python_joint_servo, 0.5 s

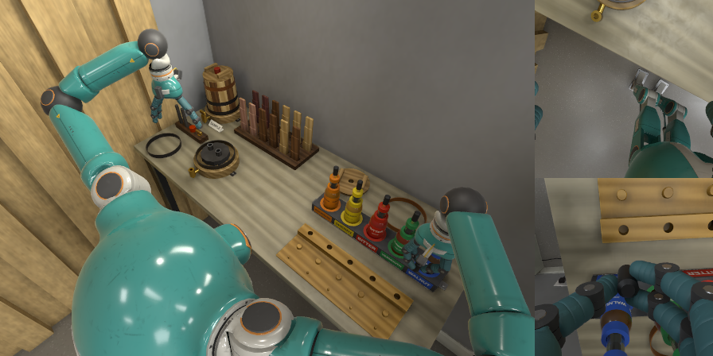R joints 86 88 -64 103 103 -92 -54, 449 -359 1022, 0 3 -100, 0 100 3, 5, tips 0 -12 145, 12 13 146, -12 8 146. L joints 123 111 -79 116 -60 110 -29, 306 398 1173, 0 0 -100, 42 -91 0, 126, tips 0 75 145, 12 -74 147, -12 -74 147. Torso joints 467. Base. Camera -46 -370 1726, 47 51 -72, 70 -72 -5
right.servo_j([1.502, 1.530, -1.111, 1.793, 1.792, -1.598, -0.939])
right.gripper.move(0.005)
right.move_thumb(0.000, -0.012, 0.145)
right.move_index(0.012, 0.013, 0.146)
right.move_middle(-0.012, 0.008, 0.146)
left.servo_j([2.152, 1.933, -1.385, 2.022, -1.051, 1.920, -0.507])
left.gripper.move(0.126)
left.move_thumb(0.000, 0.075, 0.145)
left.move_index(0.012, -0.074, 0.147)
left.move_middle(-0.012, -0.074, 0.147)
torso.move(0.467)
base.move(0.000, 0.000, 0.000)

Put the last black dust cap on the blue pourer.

right.servo_j([1.703, 1.263, -1.146, 1.226, 1.733, -1.779, -1.192])
right.gripper.move(0.000)
right.move_thumb(0.000, -0.004, 0.142)
right.move_index(0.012, 0.005, 0.143)
right.move_middle(-0.012, 0.003, 0.144)
left.servo_j([2.154, 1.934, -1.383, 2.021, -1.050, 1.922, -0.507])
